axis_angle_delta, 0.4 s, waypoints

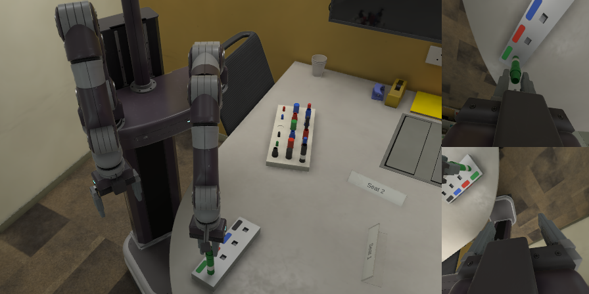R 342 -264 318, 0 0 -100, 0 -100 0, 94. L 494 -82 147, 0 1 -100, 70 71 0, 27. Base. Camera 1148 -443 1184, -64 40 -65, 54 84 -1

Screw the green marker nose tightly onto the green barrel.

right position: 0.0 0.0 0.0
left position: 0.0 0.1 0.0; rotation: -0.94 -0.33 0.00 0.4; gripper: 0.0
base: 0.0 0.0 0.0
